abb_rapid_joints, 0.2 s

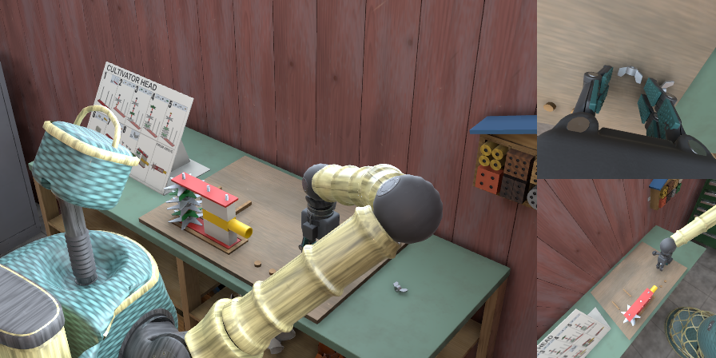R joints 144 38 38 122 -58 -62 62, 602 -180 44, -1 0 -100, -10 -99 0, 54. Torso joints 473. Camera -588 -949 1194, 67 52 -54, 60 -80 -3
MoveAbsJ [144.2,37.9,37.6,122.2,-58.2,-61.9,62.4], vmax, fine, tool0;
g_MoveTo 53.7;
Set_torso [472.7];

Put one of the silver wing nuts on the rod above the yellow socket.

MoveAbsJ [143.5,37.9,37.4,122.6,-59.1,-61.1,63.1], vmax, fine, tool0;
